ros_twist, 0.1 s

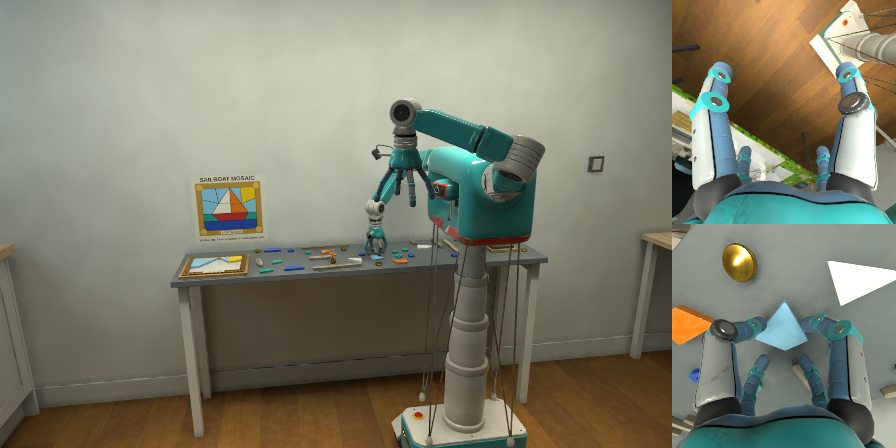R 268 -465 35, -2 0 -100, 22 -98 0, 54, tips 0 -34 123, 33 0 123, 0 34 123, -34 0 123. L 389 428 485, 0 0 -100, 0 -100 0, 126, tips 0 73 123, 73 0 123, 0 -73 123, -73 0 123. Base. Camera 722 1596 738, -12 -96 -26, -99 13 -2

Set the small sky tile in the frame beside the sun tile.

right_twist: {linear: {x: -0.001, y: 0.005, z: -0.054}, angular: {x: 0.00, y: 0.00, z: 0.00}}
right_gripper: {position: 0.054}
right_thumb: {thumb_x: 0.000, thumb_y: 0.000, thumb_z: 0.000}
right_index: {index_x: 0.000, index_y: 0.000, index_z: 0.000}
right_middle: {middle_x: 0.000, middle_y: 0.000, middle_z: 0.000}
right_ring: {ring_x: 0.000, ring_y: 0.000, ring_z: 0.000}
left_twist: {linear: {x: 0.000, y: 0.000, z: 0.000}, angular: {x: 0.00, y: 0.00, z: 0.00}}
left_gripper: {position: 0.126}
left_thumb: {thumb_x: 0.000, thumb_y: 0.000, thumb_z: 0.000}
left_index: {index_x: 0.000, index_y: 0.000, index_z: 0.000}
left_middle: {middle_x: 0.000, middle_y: 0.000, middle_z: 0.000}
left_ring: {ring_x: 0.000, ring_y: 0.000, ring_z: 0.000}
cmd_vel: {linear: {x: 0.000, y: 0.000}, angular: {z: 0.00}}
